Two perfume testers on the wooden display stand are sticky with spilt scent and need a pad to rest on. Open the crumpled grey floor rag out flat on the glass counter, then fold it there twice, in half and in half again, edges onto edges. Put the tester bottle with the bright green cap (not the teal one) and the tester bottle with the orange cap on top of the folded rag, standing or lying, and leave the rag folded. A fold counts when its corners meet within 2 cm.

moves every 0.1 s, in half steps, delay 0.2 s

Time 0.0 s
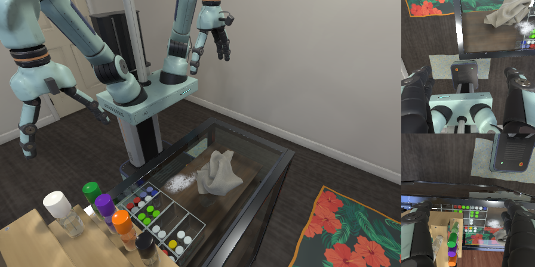C538 R414579353500600500562500578152t500408677i515590678m485590678e378501434 L506563438500600500438500422152t500592677i515409678m485409678e488501525

hold
R510502502501506498500t500504500i500497500m500497500 L504506495501506498500t500496500i500504500m500504500
R526506505499514496500t500507500i500493500m500493500 L507516486499514496500t500493500i500508500m500508500
R550514510496528492500t500510500i500490500m500490500 L516534468498528493500t500490500i500510500m500510500
R576522515495542490500t500510500i500490500m500490500 L523552453495542490500t500490500i500510500m500510500
R593526519496550488500t500509499i500490499m500490499 L529562444494550487500t500491500i500510500m500510500
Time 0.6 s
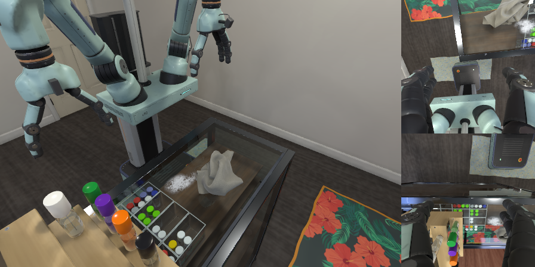C538 R420580354503600499571499571145t500415677i515583679m485583679e379501434 L508567435503600500430502429145t500585677i515417678m485417678e489503522

R598528518497550486500t500507499i500490499m500490499e521496501 L528564442495552485500t500493500i500510500m500510500
R594526517497550486500t500506500i500489500m500489500e525494503 L528562442495550485500t500494500i500511500m500511500
R592526516497550484500t500506500i500489500m500489500 L527558444494550487500t500494500i500511500m500511500
R591526514497550484500t500507500i500489500m500489500 L529556444497550486500t500493500i500511500m500511500
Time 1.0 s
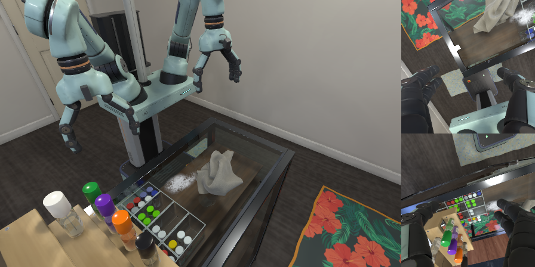C538 R440586358510599494591493541122t500426676i515570678m485570678e383500434 L514580422511599494409508459122t500575677i515430678m485430678e491509514

R595530503497550484500t500508500i500489500m500489500 L527556444497550484500t500493500i500511500m500511500
R602536488500552483500t500508500i500489500m500489500 L526554441498552482500t500492500i500511500m500511500
R607540475501550481500t500508500i500489500m500489500 L526548441501552481500t500492500i500511500m500511500
R607540464501548479500t500509500i500488500m500488500 L523544442501550481500t500491500i500512500m500512500
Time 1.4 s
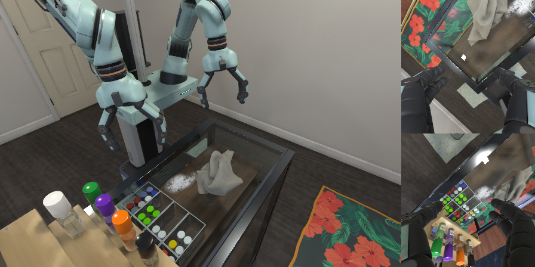C538 R461593358518598487598483504099t500434677i515557678m485557678e389502429 L520592410519597488402518495100t500566677i515443678m485443678e494516506

R605540457504548478500t500509500i500488500m500488500 L520540445501548481500t500491500i500512500m500512500
R605540457504550478500t500509500i500495500m500495500 L522540446503548480500t500491500i500505500m500505500
R604540459503548480500t500509500i500495500m500495500 L524540447503546480500t500491500i500505500m500505500
R600542460501546479500t500509500i500497500m500497500 L523542449502544482500t500491500i500503500m500503500
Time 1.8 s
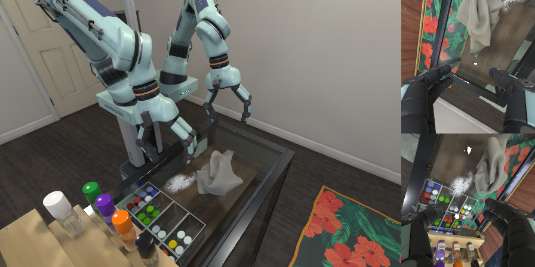C538 R484601350526595482590469469076t500445677i515544678m485544678e401510419 L525601398526595482410531531077t500555677i515456678m485456678e494525498

R583542466500538483500t500510500 L518542457502538484500t500490500
R563542474500528487500t500507499i500494499m500494499 L511542470500528487500t500497499i500504499m500504499
R533536484501516492500t500501500i500499500m500499500 L504534482500516494500t500488498i500511498m500511498
R512526491t500501500 L503524492499506497500t500498500i500501500m500501500
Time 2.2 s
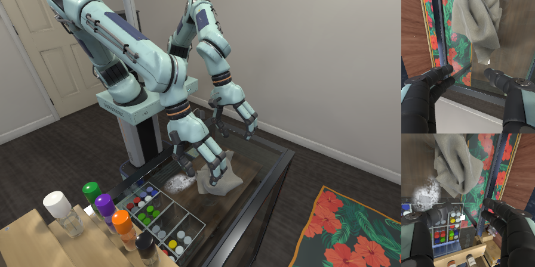C538 R502610343531592476574461445062t500456676i515541678m485541678e415518413 L529610389531592476426540555064t500545677i515459678m485459678e495532493

R501512496498502499500t500501500 L501512498t500498500
R498504499t500502500 Li500495501m500495501
L499500502500500500500
hold
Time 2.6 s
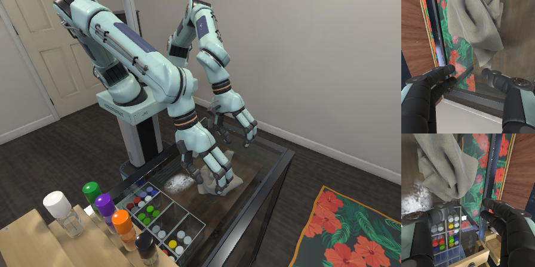C538 R504614342531592475572460443060t500457676i515540678m485540678e417520412 L530614388532591475428541557058t500542676i515461678m485461678e496534492

hold
R500506500 L502506501
R502514501 L502516501
R502530501 L502530501
R502540501 L502538501
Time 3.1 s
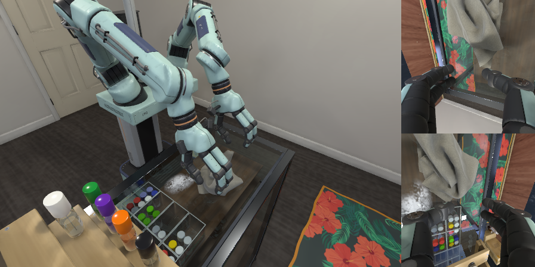C538 R504615342532591475572460443060t500458676i515540678m485540678e417520411 L530615388532591475428541557059t500542676i515460678m485460678e496534492

R500540500 L504540501
R500532500 L502534501
R500520500 L500520500
R499512502 L500510500
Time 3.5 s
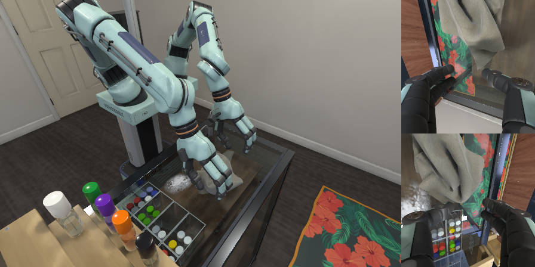C538 R504622342532592475572460443060t500458676i515540678m485540678e418523409 L530623388532591475428541557059t500542676i515460678m485460678e497536491

L502510501
Rt500497501 Lt500504501
hold
Rt500496501 Lt500505502
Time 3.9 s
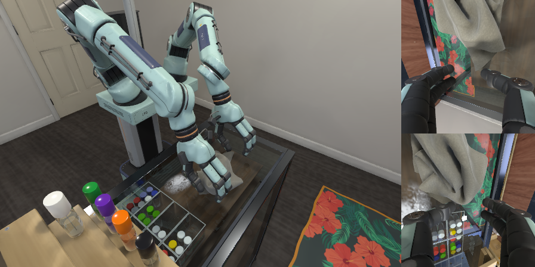C538 R504624342531592475572460443057t500461676i515540678m485540678e418523409 L530624388531591475428540557057t500539676i515460678m485460678e497537490

R501508498t500495502 L500508500t500506502
R494508494 L497508509
R483510489t500494502 L494510523t500507502e508478518
R468510484e474502490 L496510545
R456510480t500492501 L499510566t500509501
R449510482 L510510578t500510501
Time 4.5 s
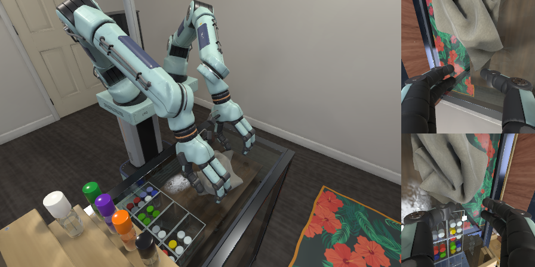C538 R502624341531592475572460443056t500461676i515540678m485540678e416523408 L529624391532591474428541557056t500538676i515460678m485460678e499532494

R448510485t500491501 L519510583t500510501
R441510493t500491501 L523510578t500510501
R432510499t500490501 L518510568t500510501
R424510504 L513510558
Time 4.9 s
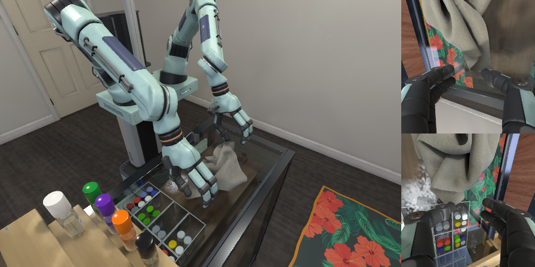C538 R492624338531592475572460443057t500461676i515540678m485540678e409521408 L531623407532591474428541557058t500540676i515460678m485460678e502520506

R423510508 L507512550
R436510506t500490502 L506512536t500509502
R456510505 L506512525
R478512503
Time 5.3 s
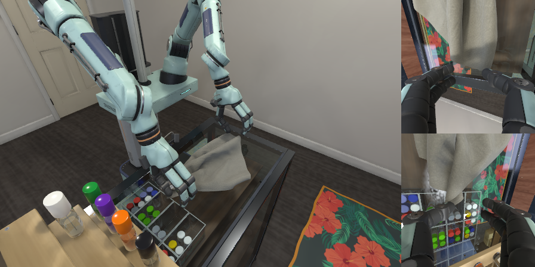C538 R475623339531591475572460443059t500459676i515540678m485540678e399517411 L533623419531591474428541557059t500542676i515460678m485460678e503515512

R491512501 L504512506
L503512503
Rt500490501 Lt500509501
hold
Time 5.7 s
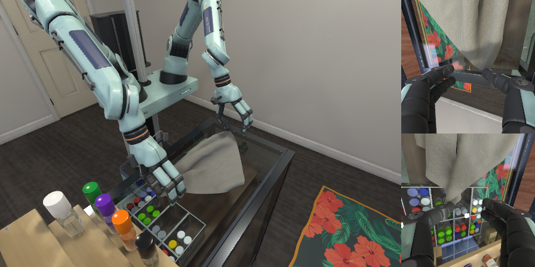C538 R473623340531592475572460443059t500459677i515540678m485540678e397516412 L533623420531592475428540557059t500542677i515460678m485460678e503514513

hold
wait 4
Lt500510501
R503512497 L507512498
R512512490 L514512492
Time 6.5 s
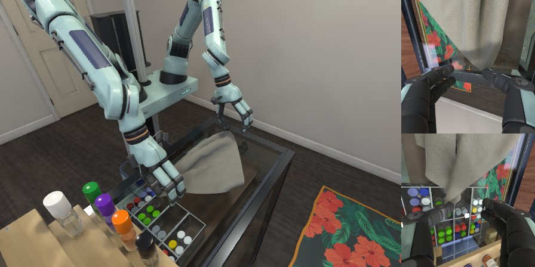C538 R473623340531592475572460443060t500458677i515540678m485540678e397516412 L533623420531592475428540557059t500542676i515460678m485460678e503514514

R528512476 L528512481
R547514460 L546514466t500506501
R561516450t500495501 L559514454t500504501
R569516446t500496501 L567514450t500503501
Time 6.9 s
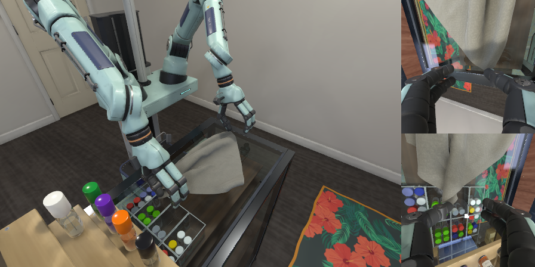C538 R477623335531592475572461443064t500454677i515540678m485540678e401520409 L538623416531592475428540557064t500546677i515460678m485460678e506518511

R569514444t500497501 L567514450t500502501
R570514442t500498501 L568514448t500501501
R570514442t500499501 L568514448
R567514446t500499501 L565514451t500501501
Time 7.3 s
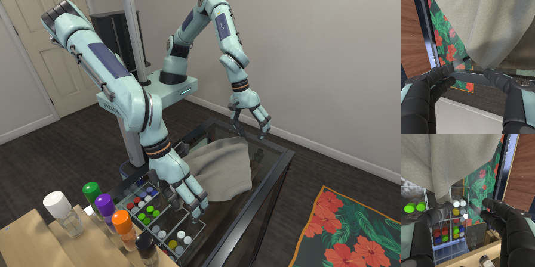C538 R491623324531592476572461443063t500455677i515540678m485540678e413531402 L551623406530592476428539557062t500545677i515460678m485460678e511528504

R558514453497500497500t500499501 L556512458
R543512464 L541512468t500502501
R527512478t500498501 L526512480t500502501
R513512488
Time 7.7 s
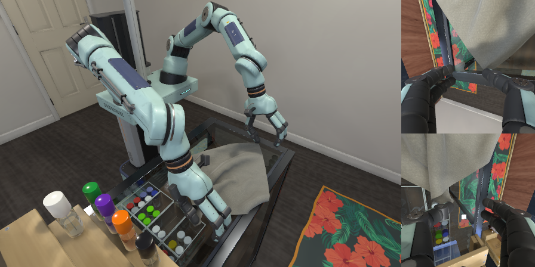C538 R503623315531592476572461443060t500458677i515540678m485540678e425543398 L562623398531592475428539557060t500542677i515460678m485460678e514540497

hold
hold
hold
R492512505 L495510507t500504501
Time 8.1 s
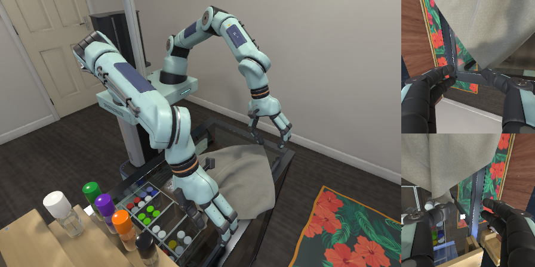C538 R504623314531592475572460443059t500459677i515540678m485540678e426545398 L563623397531592475428540557058t500541677i515460678m485460678e514541497

R477512517t500496500 L482510515
R456510533 L461510531t500506501
R440508548e428438516 L446508544e489442536
R428508557t500492501 L436508553t500508501
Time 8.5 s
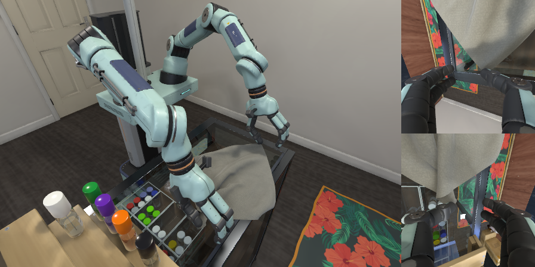C538 R500624317531591475572460443056t500462676i515540678m485540678e421538399 L559624400532591475428540557056t500538677i515460678m485460678e513535500

R422508561t500492501 L433508554t500508501
R422508561 L431508556t500509501
R422508561t500491501 L431510556
R425510560 L433510554t500509501
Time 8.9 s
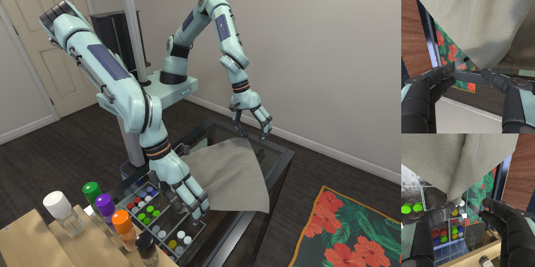C538 R484623330532591474571459443058t500460676i515540678m485540678e405524406 L545623411532591474429541557057t500540677i515460678m485460678e508522508

R431510556 L439510550
R448510543 L452508538t500509501
R464510528t500492502 L470510525t500509501
R483510513t500492502 L486510514
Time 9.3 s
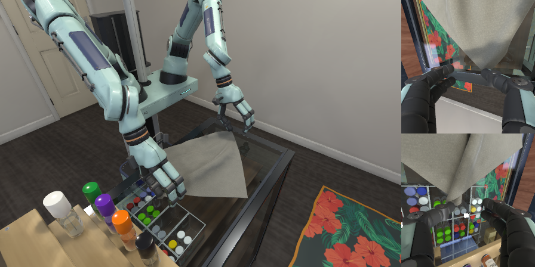C538 R470623341532591474571459443059t500459676i515540678m485540678e395515413 L532623421532591474429541557058t500541676i515460678m485460678e502513514

Lt500509501
hold
hold
R499502502
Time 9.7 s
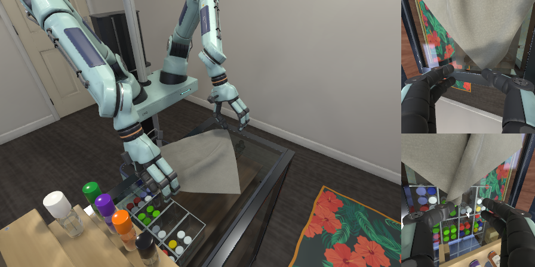C538 R468623342532591475572459443059t500459676i515540678m485540678e394514414 L531623423532591474428541557059t500541676i515460678m485460678e501512515

R499490502
R502470501
R511454498t500498500
R536452496t500504499
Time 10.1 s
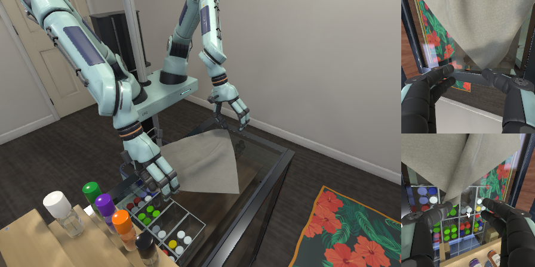C538 R468621342532591475572460443066t500452678i515540678m485540678e393513416 L531623423531592475428540557059t500542676i515460678m485460678e501512515

R563462491t500506499 Lt500508501
R591476489
R612484485
R621490489 Lt500507501
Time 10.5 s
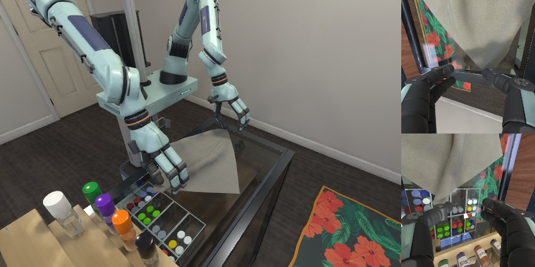C538 R480612341532591475572460443061t500457677i515540678m485540678e400514415 L531623423531592475428540557060t500542676i515460678m485460678e501512515

R624496494t500501500
R620506503
R618514509e583546488
R614518514e582550491
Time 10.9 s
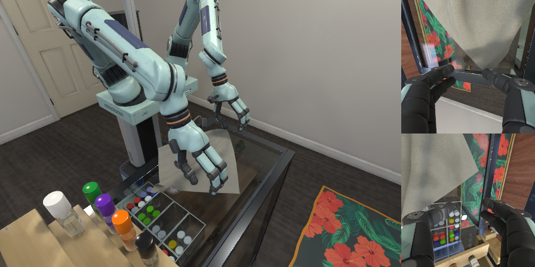C538 R506611340531592475572460443060t500458677i515540678m485540678e418522410 L531623423531592475428540557060t500542676i515460678m485460678e501512515

R606518513 Lt500506501
R581514510
R555510507
R525504503
